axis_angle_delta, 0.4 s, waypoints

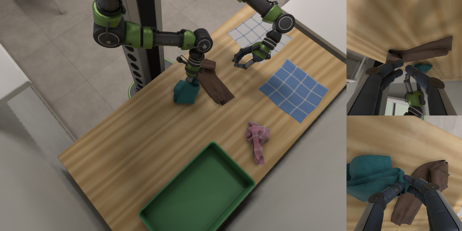R 266 -120 840, -1 20 -98, -6 98 20, 0, tips 0 -4 145, 12 6 148, -12 9 145. L 418 22 892, -56 -31 -77, 48 -88 1, 3, tips 0 11 146, 12 -10 147, -12 -9 147. Base. Camera 441 -624 1750, -16 29 -94, 86 51 1

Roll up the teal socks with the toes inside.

right position: -0.4 0.3 0.1; rotation: 0.99 -0.01 -0.14 1.6; thumb: 0.0 2.3 -1.4; index: 0.0 -2.3 -1.2; middle: 0.0 -1.7 -0.8
left position: 0.0 0.0 0.0; gripper: 0.3; thumb: 0.0 0.0 0.0; index: 0.0 0.0 0.0; middle: 0.0 0.0 0.0
base: 0.0 0.0 0.0
